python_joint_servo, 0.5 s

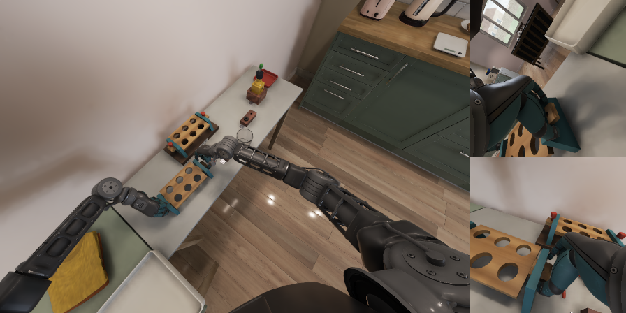R joints 34 20 -52 81 46 -49 18, 559 10 933, -15 31 -94, 89 46 1, 37, tips 13 11 124, 14 82 126, 6 44 73, -10 41 65. L joints 49 53 -74 86 108 -78 -137, 434 237 933, 17 -30 -94, 88 47 1, 40, tips 15 -9 124, 15 -84 125, 7 -44 74, -10 -40 66. Torso joints 512. Base. Camera 217 -23 1654, 40 -16 -90, -38 -92 0
right.servo_j([0.588, 0.342, -0.899, 1.411, 0.799, -0.851, 0.322])
right.gripper.move(0.037)
right.move_thumb(0.013, 0.011, 0.124)
right.move_index(0.014, 0.082, 0.126)
right.move_middle(0.006, 0.044, 0.073)
right.move_ring(-0.010, 0.041, 0.065)
left.servo_j([0.848, 0.924, -1.286, 1.502, 1.891, -1.367, -2.390])
left.gripper.move(0.040)
left.move_thumb(0.015, -0.009, 0.124)
left.move_index(0.015, -0.084, 0.125)
left.move_middle(0.007, -0.044, 0.074)
left.move_ring(-0.010, -0.040, 0.066)
torso.move(0.512)
base.move(0.000, 0.000, 0.000)

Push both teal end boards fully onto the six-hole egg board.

right.servo_j([0.581, 0.326, -0.907, 1.420, 0.767, -0.856, 0.350])
right.gripper.move(0.039)
right.move_thumb(0.015, 0.010, 0.124)
right.move_index(0.015, 0.084, 0.126)
left.servo_j([0.853, 0.897, -1.285, 1.487, 1.885, -1.365, -2.378])
left.gripper.move(0.029)
left.move_thumb(0.015, -0.018, 0.124)
left.move_index(0.015, -0.074, 0.125)
left.move_middle(0.007, -0.044, 0.071)
left.move_ring(-0.010, -0.040, 0.063)
